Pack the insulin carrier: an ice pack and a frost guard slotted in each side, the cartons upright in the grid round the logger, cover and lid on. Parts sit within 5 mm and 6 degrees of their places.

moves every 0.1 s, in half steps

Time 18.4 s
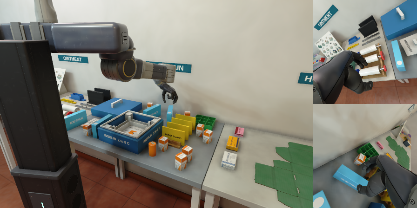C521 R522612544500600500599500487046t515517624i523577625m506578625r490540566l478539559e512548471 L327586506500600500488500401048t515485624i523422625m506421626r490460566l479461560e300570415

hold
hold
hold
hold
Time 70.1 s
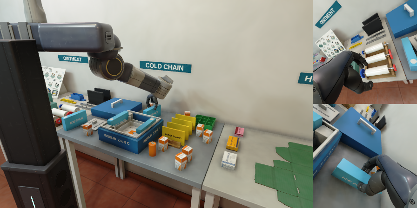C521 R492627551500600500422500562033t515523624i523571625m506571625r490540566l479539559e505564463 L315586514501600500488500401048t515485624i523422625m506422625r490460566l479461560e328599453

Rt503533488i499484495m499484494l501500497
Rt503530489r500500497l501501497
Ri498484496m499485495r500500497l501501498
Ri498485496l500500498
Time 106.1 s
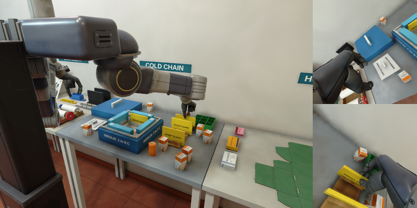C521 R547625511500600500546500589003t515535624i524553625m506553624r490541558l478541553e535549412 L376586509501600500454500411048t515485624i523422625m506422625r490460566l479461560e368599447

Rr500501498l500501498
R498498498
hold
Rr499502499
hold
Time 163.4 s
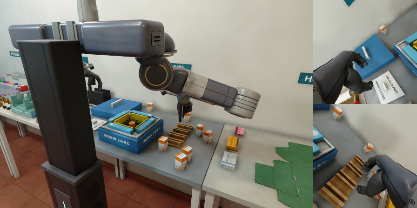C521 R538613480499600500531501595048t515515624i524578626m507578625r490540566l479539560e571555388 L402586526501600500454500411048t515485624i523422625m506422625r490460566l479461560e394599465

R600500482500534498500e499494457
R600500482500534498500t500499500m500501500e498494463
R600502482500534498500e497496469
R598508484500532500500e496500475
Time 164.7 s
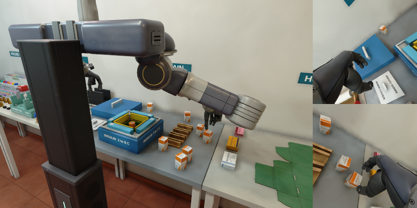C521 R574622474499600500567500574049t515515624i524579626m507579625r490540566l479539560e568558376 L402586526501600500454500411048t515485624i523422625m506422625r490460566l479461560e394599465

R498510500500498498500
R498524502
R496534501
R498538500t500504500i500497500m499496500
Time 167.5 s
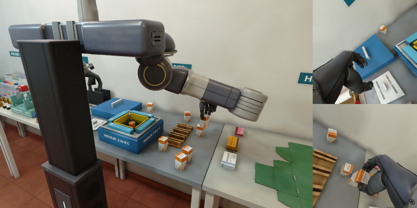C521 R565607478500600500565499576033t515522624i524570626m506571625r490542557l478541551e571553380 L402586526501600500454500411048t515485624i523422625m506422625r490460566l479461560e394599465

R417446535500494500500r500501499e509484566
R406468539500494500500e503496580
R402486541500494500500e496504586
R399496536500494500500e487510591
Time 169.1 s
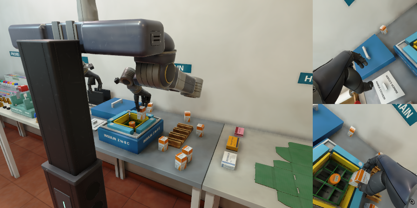C521 R476602488501600500549500587033t515522624i524570626m506571625r490542556l478541551e540559447 L402586527501600500454500411048t515485624i523422625m506422625r490460566l479461560e394599465

R457508491500498502500e467508519
R481506493
R495502495
hold
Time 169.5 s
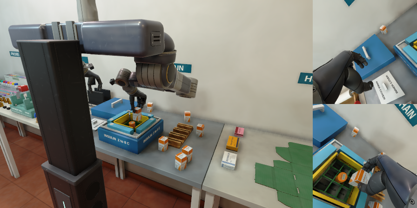C521 R472603487500600500549500587033t515522624i524570626m506571625r490542556l478541551e535560449 L402586527501600500454500411048t515485624i523422625m506422625r490460566l479461560e394599465

hold
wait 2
R503498496
hold
hold
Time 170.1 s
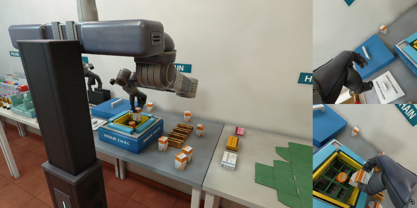C521 R472603487500600500549500587033t515522624i524570626m506571625r490542556l478541551e536560449 L402586527501600500454500411048t515485624i523422625m506422625r490460566l479461560e394599465

hold
R503508494506500501500
R506520491512502502500
R506534487515504505500
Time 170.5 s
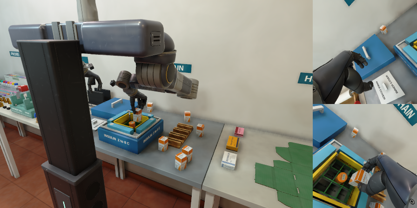C521 R473605487499600504549497587033t515522624i524570626m506571625r490542556l478541551e537562448 L402586527501600500454500411048t515485624i523422625m506422625r490460566l479461560e394599465

R507546485519504507500
R504548487519502507500e516522474
R502542490515500505500e511514482
R501530494e506510489
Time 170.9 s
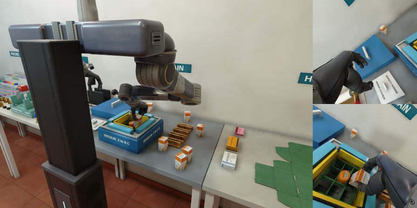C521 R473615485495598517551488585033t515522624i524570626m506571625r490542556l478541551e539567442 L402586527501600500454500411048t515485624i523422625m506422625r490460566l479461560e394599465

R501518494e503506494
R502508490
R504504488
R503502492498500500500
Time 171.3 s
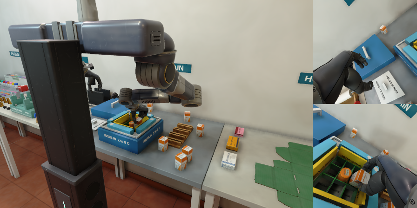C521 R474618484495598517551487585033t515522624i524570626m506571625r490542556l478541551e540568441 L402586527501600500454500411048t515485624i523422625m506422625r490460566l479461560e394599465

R502504500494500499500
R498512514481500495500
R492518523471500491500
R493528517479500494500
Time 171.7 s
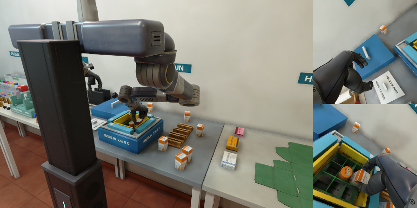C521 R473621486499600504551497586033t515522624i524570626m506571625r490542556l478541551e537568444 L402586527501600500454500411048t515485624i523422625m506422625r490460566l479461560e394599465

R497532504
R501528496
R503518496e500502500
R501508496
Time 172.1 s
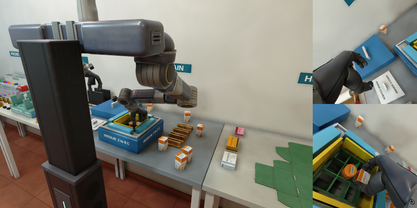C521 R473627487499600501551500586033t515522624i524570626m506571625r490542556l478541551e535569444 L402586527501600500454500411048t515485624i523422625m506422625r490460566l479461560e394599465

hold
hold
hold
R500502498t501509498i500495499m499497499
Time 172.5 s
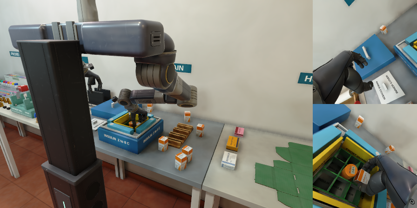C521 R473627487499600501551499586033t515522624i524570626m506571625r490542556l478541551e535569444 L402586527501600500454500411048t515485624i523422625m506422625r490460566l479461560e393599465

R502504498t500503500i500498500m500499500
Rt500499500i500501500m500501500
R501496496t500498500i500502500m500502500
R501482496t500497500i500504500m500503500
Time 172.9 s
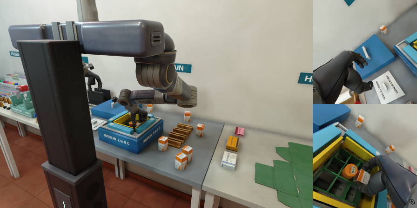C521 R473628487499600501551500586037t515520625i524572626m506572625r490542556l478541551e535569444 L402586527501600500454500411048t515485624i523422625m506422625r490460566l479461560e393599465

R502462498t500496500i500504500m500504500
R513440506500498500500t500495500i500506500m500504500r500500503l500500503e515474507
R528430517500494500500t500498500i500503500r500499504l500499503e530462505
R555448533500490500500t500499500i500502500m500502500r500498507l501498506e553460486
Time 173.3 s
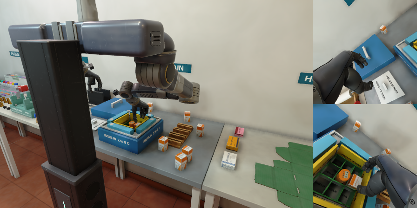C521 R476616489499600501549499587046t514516625i524577626m506577625r490542559l478541553e539564445 L402586527501600500454500411048t515485624i523422625m506422625r490460566l479461560e394599465

R579474549500486500500e568464467
R590490557500484500500m500501500r500500504l500500503e568466458
R592498558500482500500t501499500i500501500m500501500r500500502l500500502e560470457
R592498559502482500500r500500502l500500502e551472458
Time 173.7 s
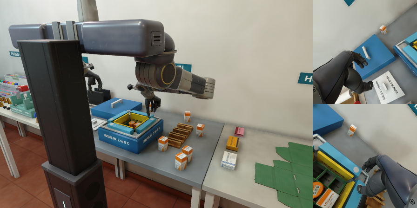C521 R494613501499600500538500592047t515516625i524578626m506578625r490541564l478540558e553557437 L402586527501600500454500411048t515485624i523422625m506422625r490460566l479461560e394599465

R590498559502484500500e541476462
R590498559500484498500r500500501e531478471
R590498559500484498500e524478480
R592498559502484500500e519478485
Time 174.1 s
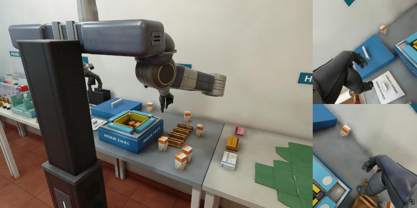C521 R514613515500600500526500596048t515515625i524578626m506578625r490540566l478539559e560551430 L402586527501600500454500411048t515485624i523422625m506422625r490460566l479461560e394599465

R592498558502482500500e514478490
R590498557502482500500
R590498559502484498500i500501500m500501500
R590502559500484498500
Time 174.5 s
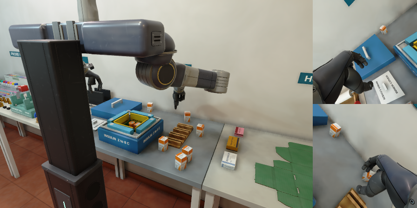C521 R535613528499600500514500599048t515515625i524579626m506579625r490540566l478539559e562548430 L402586527501600500454500411048t515485624i523422625m506422625r490460566l479461560e394599465

R588506559500482498500
R582516554502484500500
R572526546502486500500
R543534525
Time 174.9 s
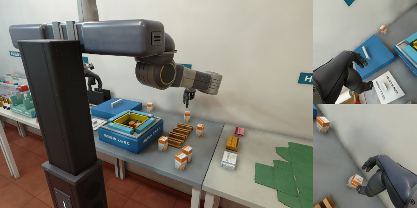C521 R553616540499600500502500600049t515515625i524579626m506579625r490540566l478539559e555551437 L402586527501600500454500411048t515485624i523422625m506422625r490460566l479461560e394599465

R515538507500496498500
R502524498
hold
hold
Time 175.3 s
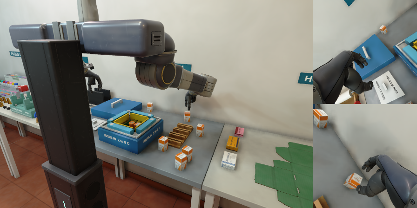C521 R555622542499600500501500600049t515515625i524579626m506579625r490540566l478539559e552554439 L402586527501600500454500411048t515485624i523422625m506422625r490460566l479461560e394599465

hold
hold
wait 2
R496496497
hold
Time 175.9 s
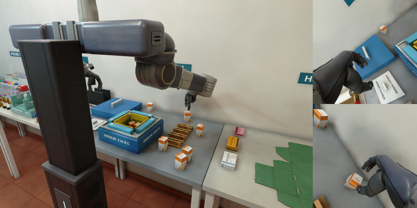C521 R555622542500600500500500600049t515515625i524579626m506579625r490540566l478539559e552554439 L402586527501600500454500411048t515485624i523422625m506422625r490460566l479461560e394599465

hold
hold
R499512494
R499524494500502500500e493506505
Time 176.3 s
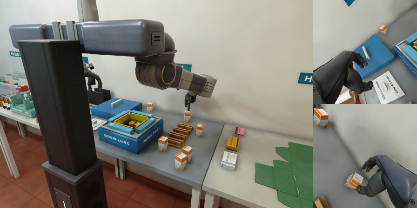C521 R555623541500600500501500600049t515515625i524579626m506579625r490540566l478539559e551555439 L402586527501600500454500411048t515485624i523422625m506422625r490460566l479461560e394599465

R499536494
R501540496500502498500t500503500i500496500m500496500
R499536496500502500500t500505500i500497500m500498500
R499526496t500503500i500497500m500497500
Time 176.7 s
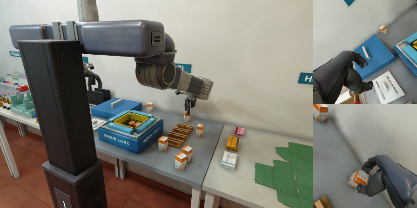C521 R555631541500600500502500600043t515518625i524576626m506577625r490540566l478539559e549558440 L402586527501600500454500411048t515485624i523422625m506422625r490460566l479461560e393599465

R499516496t500504499i500497499
Rt500500499i500499499
Rt499499500
Rt499502500i500496500m500496500
Ri500496500m500495500
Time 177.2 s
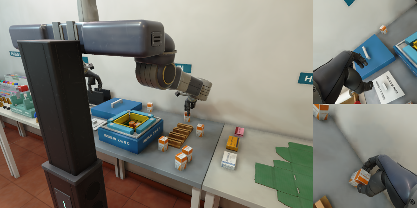C521 R555633541500600500502500600040t515519624i524574625m506575625r490540566l478539559e548559441 L402586527501600500454500411048t515485624i523422625m506422625r490460566l479461560e393599465

Rt500504500i500496500
Rt500499500i500501500m500495500
Rt500501500i499500500m500499500
Rt501506499i499498500m500498499r500500499l501500499
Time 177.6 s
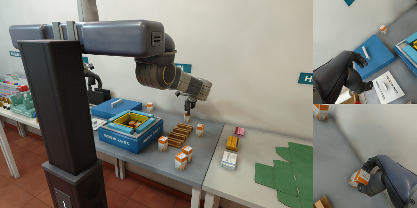C521 R555633541500600500502500600037t515520624i524572625m506570625r490540566l478539559e548559441 L402586527501600500454500411048t515485624i523422625m506422625r490460566l479461560e393599465

Rt501511498i499495499m500497498r500500497l501500497
Rt501512498i500495499m500496498
Ri500494499m500495499r500500497
Rr500500497l500500498
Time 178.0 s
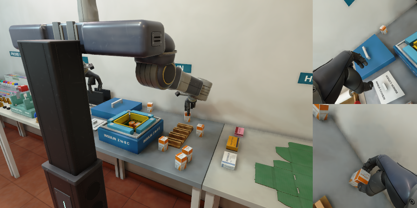C521 R555633541500600500502500600034t515522624i524571625m506571625r490540563l479539557e548559441 L402586527501600500454500411048t515485624i523422625m506422625r490460566l479461560e393599465

Rl500500498
Rr500500497l500501498
hold
R498494498r500501497l500501498
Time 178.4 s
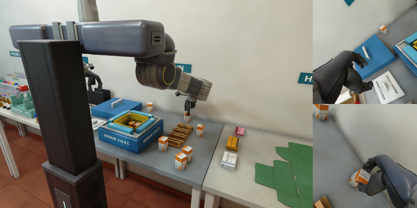C521 R555633541500600500502500600033t515522624i524571625m506571625r490540559l479540554e548559441 L402586527501600500454500411048t515485624i523422625m506422625r490460566l479461560e393599465

R499480496
R499460496
R491434492500498500500r500501498l500501498
R480414487500494500500e537454486
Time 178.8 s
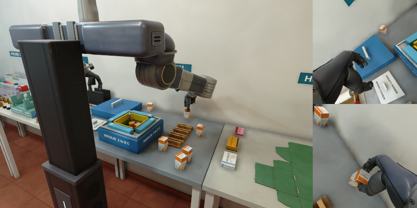C521 R553622541500600500501500600033t515522624i524571625m506571625r490542557l478541552e552556438 L402586527501600500454500411048t515485624i523422625m506422625r490460566l479461560e393599465

R467404480500488500500
R450410474500480500500r499502499
R431428464500474500500
R416446458498470500500
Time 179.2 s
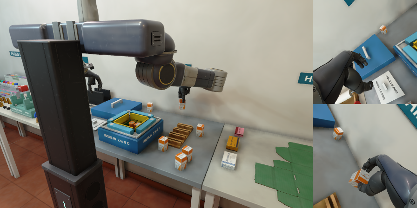C521 R541605535501600501485500599033t515522624i524571625m506571625r490543556l478542551e560547433 L402586527501600500454500411048t515485624i523422625m506422625r490460566l479461560e394599465

R408466455498468502500e512488486
R402482454500466502500e508496491
R401492451500464500500e503504494
R401498451500462500500e498508500
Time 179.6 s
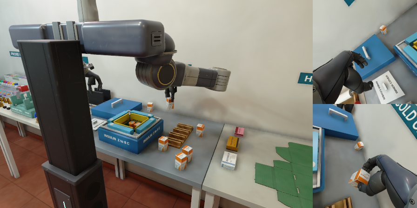C521 R519601525501600500460500591033t515522624i524571625m506571625r490543556l478542551e562545430 L402586527501600500454500411048t515485624i523422625m506422625r490460566l479461560e393599465

R401500451500464502500e495508503
R401500451500464502500e490508513
R401498451500464500500e487508516
R401498451500464500500e485508518
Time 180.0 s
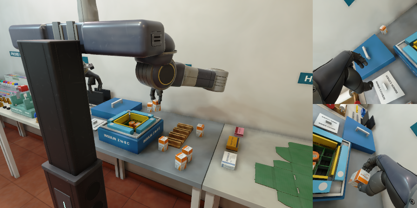C521 R498601515500600501436500577033t515522624i524571625m506571625r490543556l478542551e561547432 L402586527501600500454500411048t515485624i523422625m506422625r490460566l479461560e393599465

R401500451498464502500e480506525
R402500452498464502500e475506530
R406498454500466500500e475506528
R416500458502470500500e473506528
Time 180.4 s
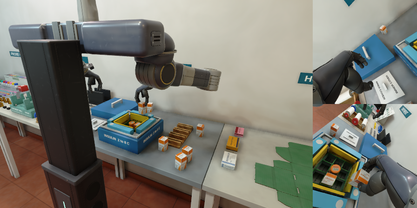C521 R476601505500600500418500557033t515522624i524571625m506571625r490543556l478542551e556548437 L402586527501600500454500411048t515485624i523422625m506422625r490460566l479461560e394599465

R436504467500478500500
R459508477500486502500
R482506489500492502500
hold
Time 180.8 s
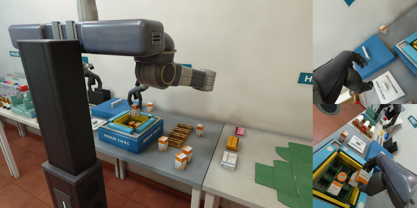C521 R468603501500600500413500549033t515522624i524571625m506571625r490543556l478542551e552549441 L402586527501600500454500411048t515485624i523422625m506422625r490460566l479461560e394599465

hold
R501498496
R501500496
R504508499499500504500
R508518499498500510500
